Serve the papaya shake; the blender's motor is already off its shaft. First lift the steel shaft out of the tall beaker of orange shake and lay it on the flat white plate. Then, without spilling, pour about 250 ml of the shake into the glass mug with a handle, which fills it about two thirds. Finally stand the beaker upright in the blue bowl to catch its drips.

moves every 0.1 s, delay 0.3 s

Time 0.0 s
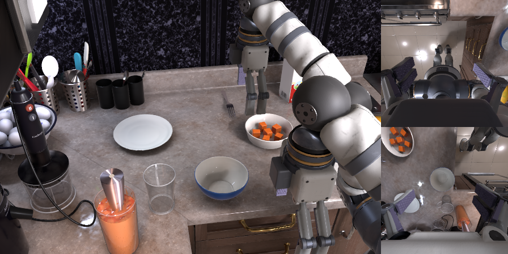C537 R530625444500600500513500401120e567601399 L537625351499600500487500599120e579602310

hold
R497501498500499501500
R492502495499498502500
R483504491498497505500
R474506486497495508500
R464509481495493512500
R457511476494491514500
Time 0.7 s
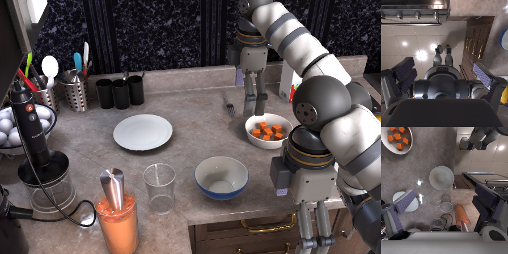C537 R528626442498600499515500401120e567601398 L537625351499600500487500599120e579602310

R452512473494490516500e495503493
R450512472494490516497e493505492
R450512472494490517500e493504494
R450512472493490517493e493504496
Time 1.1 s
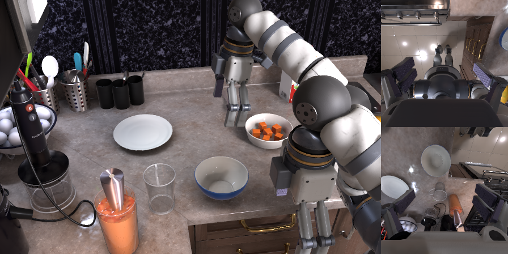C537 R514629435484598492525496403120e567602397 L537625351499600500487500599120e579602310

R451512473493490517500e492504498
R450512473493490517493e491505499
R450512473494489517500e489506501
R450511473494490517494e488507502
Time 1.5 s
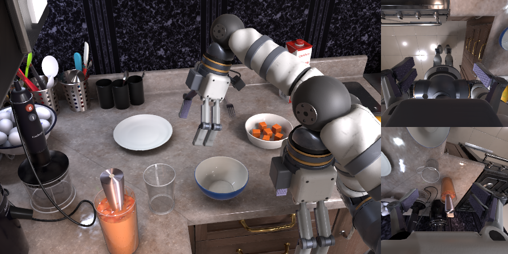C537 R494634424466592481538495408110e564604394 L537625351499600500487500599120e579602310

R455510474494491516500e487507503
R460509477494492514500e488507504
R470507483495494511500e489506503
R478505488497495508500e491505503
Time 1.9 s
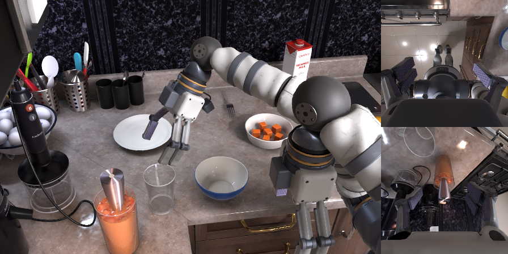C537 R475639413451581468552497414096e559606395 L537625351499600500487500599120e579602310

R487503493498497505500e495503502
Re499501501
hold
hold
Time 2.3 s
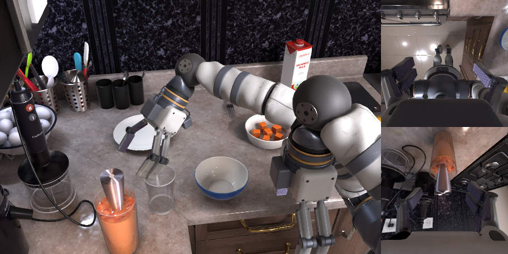C537 R464641407445573459559499419096e554609396 L537625351499600500487500599120e579602310

hold
R497503498
R495506497500500500496
R491511494
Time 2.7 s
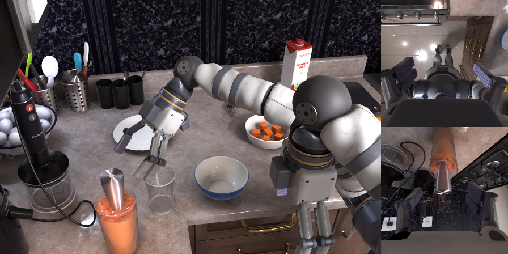C537 R464642407444572459559500419096e554609397 L537625351499600500487500599120e579602310

R487515491500500500492
R484519489
R482521488500500501489
R483521488
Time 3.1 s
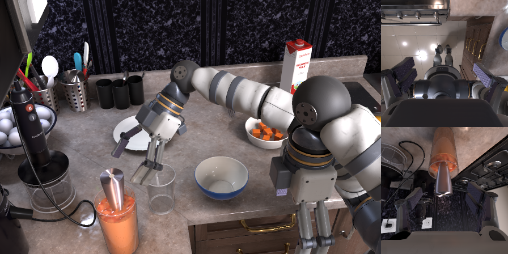C537 R461644405444572459559499419096e553610396 L537625351499600500487500599120e579602310

R485519489
R488514492
R492509495
R496504498
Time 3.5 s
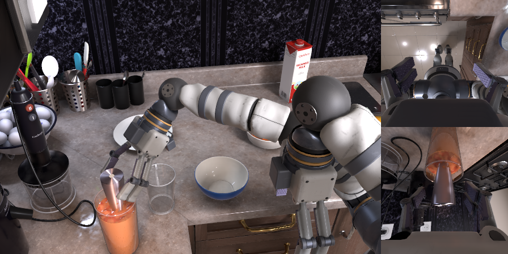C537 R455652401444572459559500419085e548614395 L537625351499600500487500599120e579602310

hold
R500500500
R500500500500500500460
R500500500500500500460
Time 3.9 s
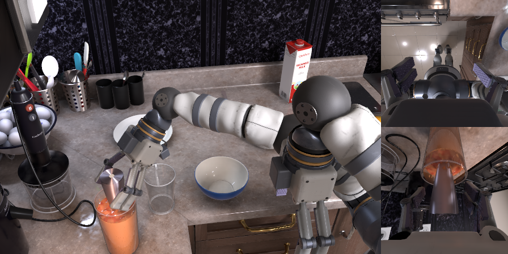C537 R452656399444571459559500419085e546616395 L537625351499600500487500599120e579602310

R500500500500500500460
hold
R500500500500500500465
hold
hold
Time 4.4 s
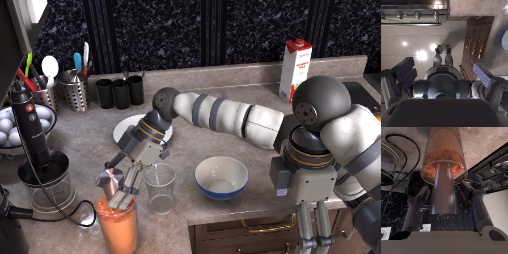C537 R452656399444571459559500419056e546616395 L537625351499600500487500599120e579602310

hold
hold
hold
hold
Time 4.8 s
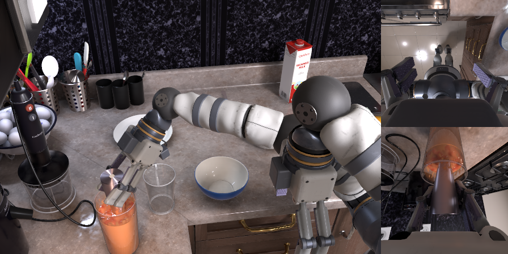C537 R452656399444571459559500419044e546616395 L537625351499600500487500599120e579602310

hold
R501495500
R501490501
R502482501500500501500
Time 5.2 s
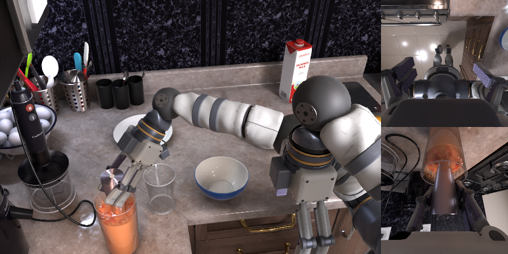C537 R452656399444571459559500419044e546616395 L537625351499600500487500599120e579602310

R502476502499500502500
R503468502498500503500e504495504
R504463503498500503500
R504460503498500503500
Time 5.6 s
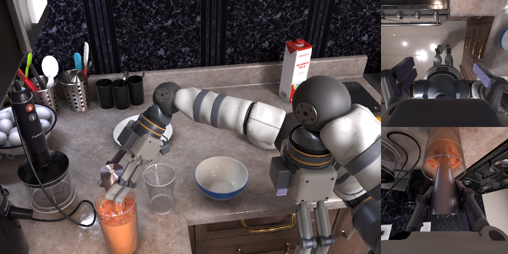C537 R452651399443571459559500419043e547615395 L537625351499600500487500599120e579602310

R504459503497500503500
R505459504497500504500
R506459505497500505500
R507459505496500506500
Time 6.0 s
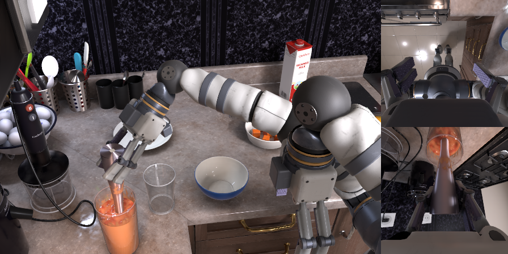C537 R454637400441568457559500419043e548613398 L537625351499600500487500599120e579602310

R507461504496500505500
R506465504496500505500
R505471504497500504500
R504478503498500503500
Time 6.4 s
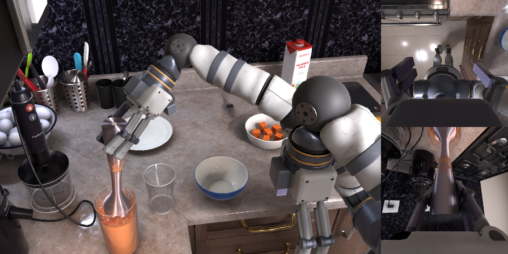C537 R456621402437562454559500419043e551610404 L537625351499600500487499599120e579602310

R502485502499500502500
hold
R500498500
hold
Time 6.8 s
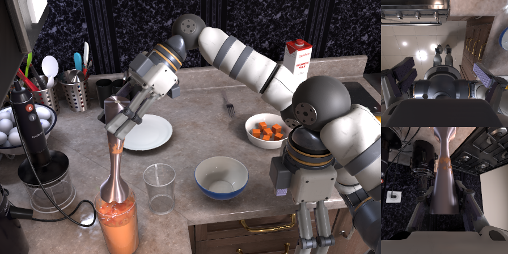C537 R458611403434558452559500419043e552609409 L537625351499600500487500599120e579602310

hold
hold
hold
hold
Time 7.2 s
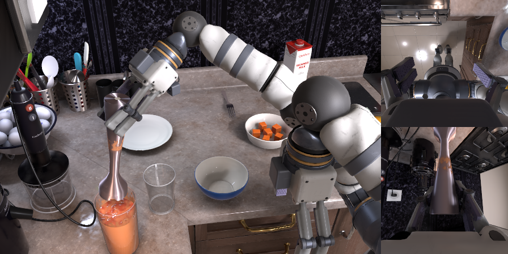C537 R458610403434557452559500419043e552609410 L537625351499600500487500599120e579602310

hold
R500499503497502500500
R499500507495504499500
R498500513491507498500e502500500
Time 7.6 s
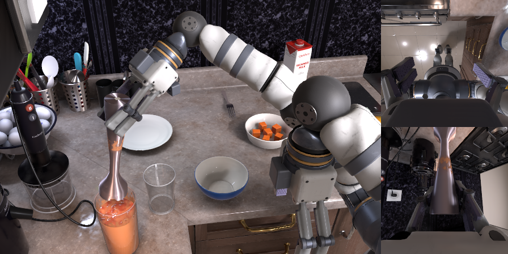C537 R458610403434557452559500419043e552609410 L537625351499600500487500599120e579602310

R498501519487510497500
R497501525483514496500
R497500528481516495500
R496501530479518495500
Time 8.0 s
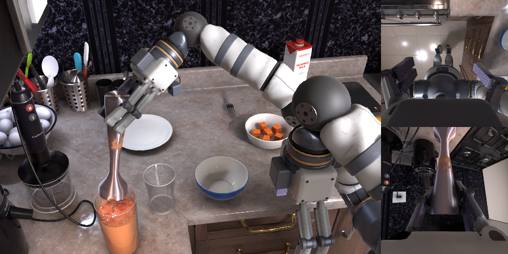C537 R458610406432554451554492416043e552609410 L537625351499600500487500599120e579602310

R496502531479518495500
R496502531479517495500
R497501530479517495500
R497501531479517494500
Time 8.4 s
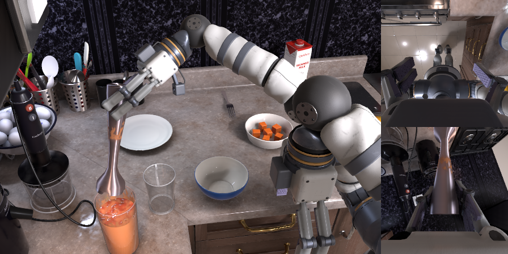C537 R456611417425546453534466412043e554608412 L537625351499600500487500599120e579602310

R496501530479518494500e499501505
R496502530479517495500e499501504
R497504530479518495500
R500505530479517495500
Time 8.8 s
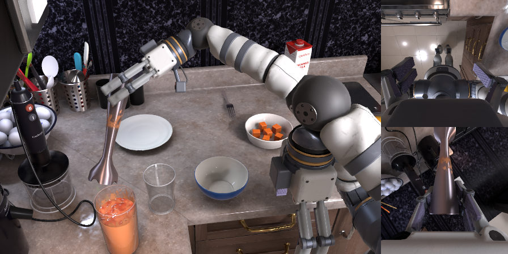C537 R455611429418540459511440421043e556607415 L537625351499600500487500599120e579602310

R502508529479517495500
R503511529479517495500
R505512528479517495500
R507513528479517494500e498501494
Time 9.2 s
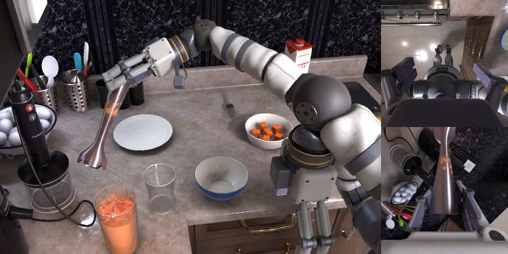C537 R454613441412535468490420441043e556607417 L537625351499600500487500599120e579602310

R508514528479517494500e495503493
R507515528479517494500e495503495
R506516528479517495500e497502499
R507514528479517495500e494504498
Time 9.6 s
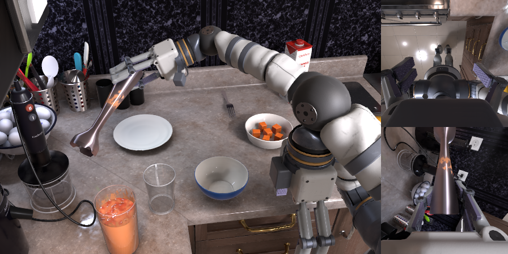C537 R456618452408534479473408470043e557606417 L537625351499600500487500599120e579602310

R508515528479518495500e492505499
R507516527479518494500e493505501
R507515527479517495500e495504504
R510519528479517495500
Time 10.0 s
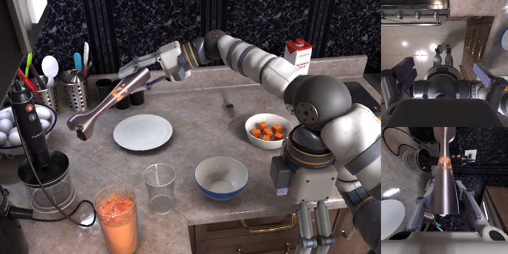C537 R459624463407536490463407504043e555607416 L537625351499600500487500599120e579602310

R512524528479517495500
R513530526479517495500
R515534525479517495500
R517538525478517495500
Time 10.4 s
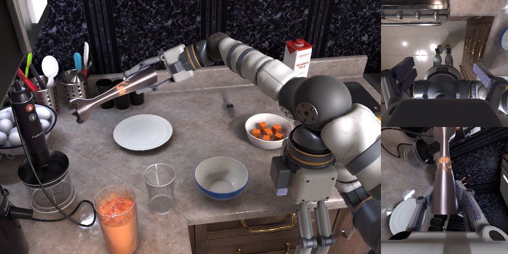C537 R462631474409541501462416539043e552609417 L537625351499600500487500599120e579602310

R518540525478517495500e493507510
R518541525478517494500e492509511
R518541525479517494500e492510513
R518540524479517495500e493510516
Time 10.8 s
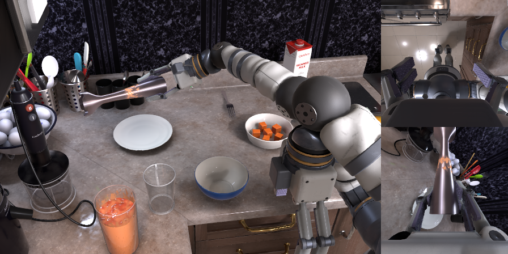C537 R468644484413549508470434569043e551610420 L537625351499600500487500599120e579602310

R519540524479517495500e495510519
R518539524479517495500e493513521
R518541524479516495500e494515523
R516539522481515496500e495515522
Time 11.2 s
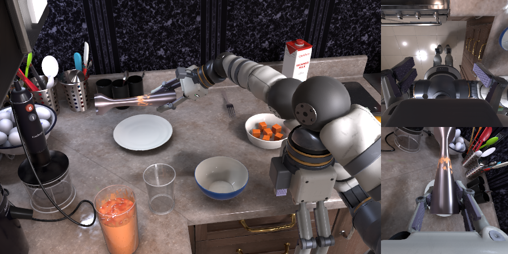C537 R474660493420558512484459590043e548614425 L537625351499600500487500599120e579602310

R515539519484513496500e494516520
R511534514489510497500
R507529509493507498500
R504523504496503499500
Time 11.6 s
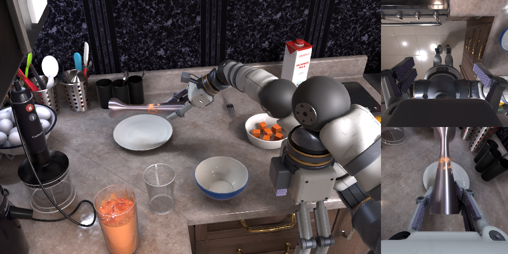C537 R481676502427567512502485599043e546619433 L537625351499600500487499599120e579602310

R501515502498501500500
hold
hold
hold
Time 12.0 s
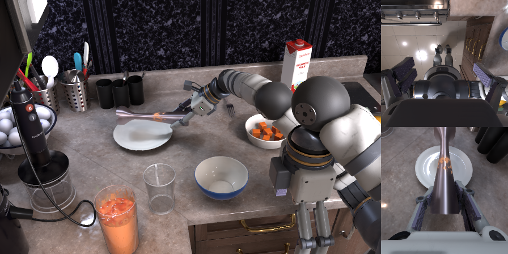C537 R484687506429570511510495599043e544624438 L537625351500600500487500599120e579602310

R501502500
R501506500
R501510501500500501500
R501512501
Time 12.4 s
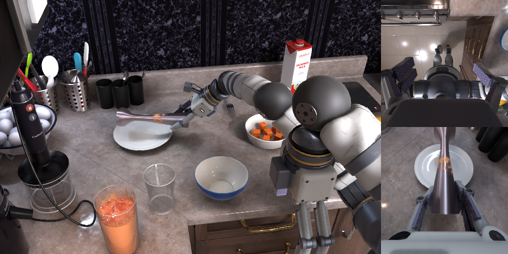C537 R483688506429570511510495599043e544625439 L537625351499600500487500599120e579602310

R501513501
R501512500
R501511500
R501509500
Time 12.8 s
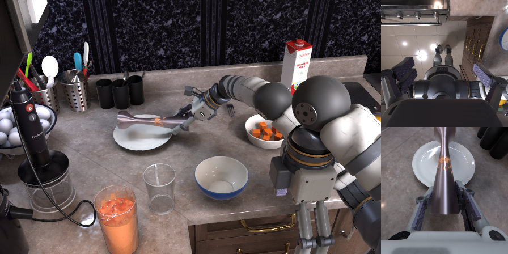C537 R484692506429570511510495599043e544626440 L537625351499600500487500599120e579602310

R500507500
R500504500
R500502500
hold
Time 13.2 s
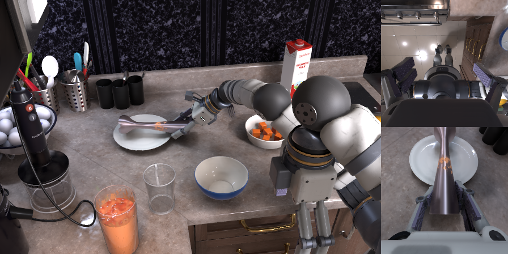C537 R484696506429570511510495599043e544627442 L537625351499600500487500599120e579602310

hold
hold
R500500500500500500526
hold
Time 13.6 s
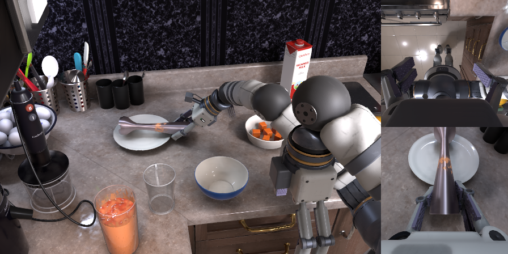C537 R484697506429570511510495599043e544628442 L537625351499600500487500599120e579602310

hold
hold
hold
hold
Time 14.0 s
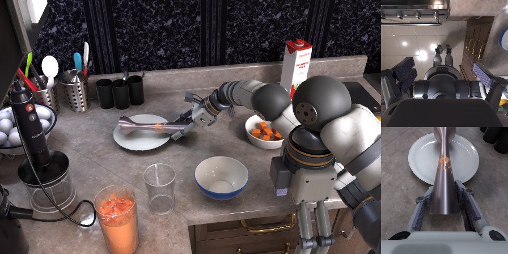C537 R484697506429570511510495599043e544628442 L537625351499600500487500599120e579602310

hold
hold
R501496499
R503489499e500496495
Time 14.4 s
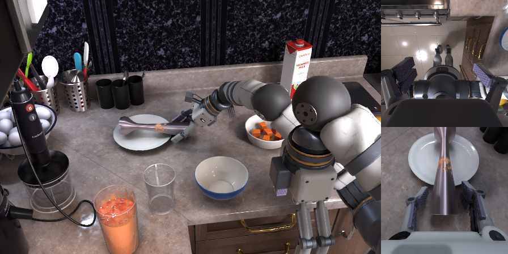C537 R484697506429570511510495599072e544628442 L537625351499600500487500599120e579602310

R507479499e503491493
R511469498e507485491
R512466498e509483490
R510470499
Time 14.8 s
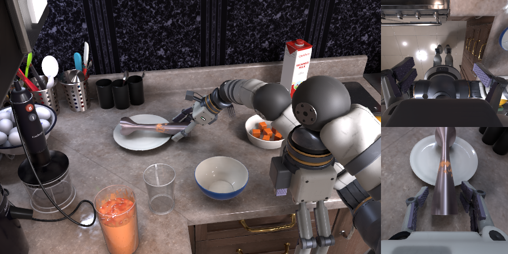C537 R485694506429570511510495599072e544627441 L537625351500600500487500599120e579602310

R506482499
R502492500
hold
hold
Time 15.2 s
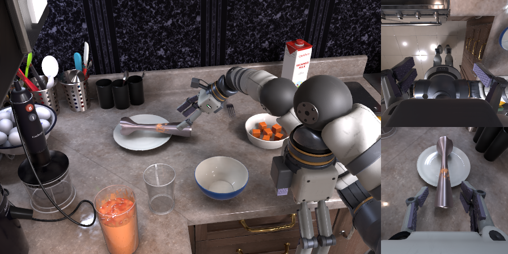C537 R489683505429570511510495599072e547621438 L537625351499600500487500599120e579602310

hold
R499498495500499501500
R496494489500498501509
R493488480499495501500
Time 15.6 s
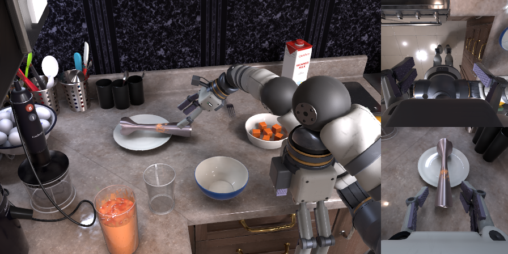C537 R489682505429570511510495599072e547620437 L537625351499600500487500599120e579602310

R490484472499493502518
R488479463498491503500e503488480
R486475457498490503527
R485473453498489503500
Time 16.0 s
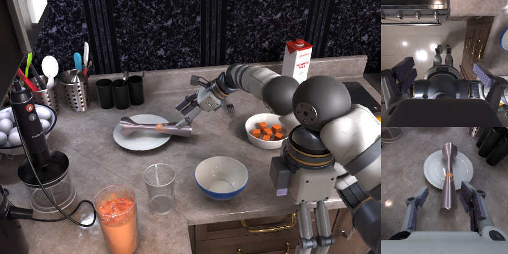C537 R488679500428569508506495600072e548618435 L537625351499600500487500599120e579602310

R484474452498489504509
R484473452498489504500
R485474453498489503509e504492478
R485476452498488503500e499497475
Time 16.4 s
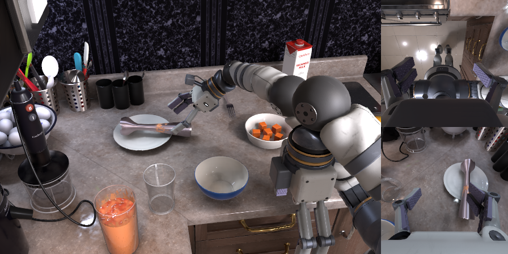C537 R482669484425566497493497600102e550613427 L537625351500600500487500599120e579602310

R486481452497488504500e497500474
R487488451497489504500e498500475
R489495450498489504500e501499476
R490504448498490503500e502499477
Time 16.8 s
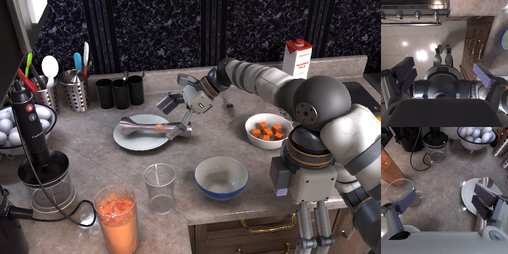C537 R476660465423562484479499598118e551610417 L537625351500600500487500599120e579602310

R492511447498490503500e501500479
R492514446498490503500e501501478
R493515447498490504500e501502478
R494517447498490503500e498505481
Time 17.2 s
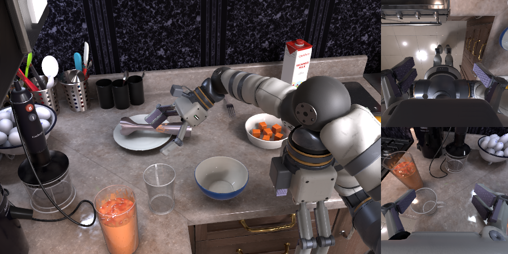C537 R472659445423558472466500594118e551610407 L537625351500600500487500599120e579603310

R494516448498490503500e499505481
R494514453498491503500e499505483
R495512461499492502500e497506487
R496508471499494501500
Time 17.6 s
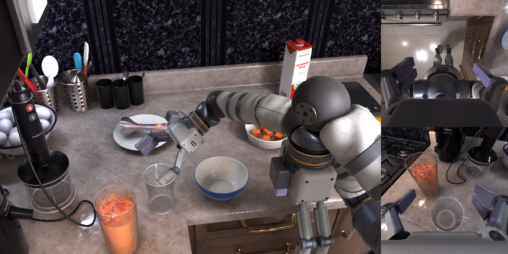C537 R470665425425553461454500589118e552610398 L537625351500600500487500599120e579602310

R498505481499496501500
R499504491
R500502497
hold
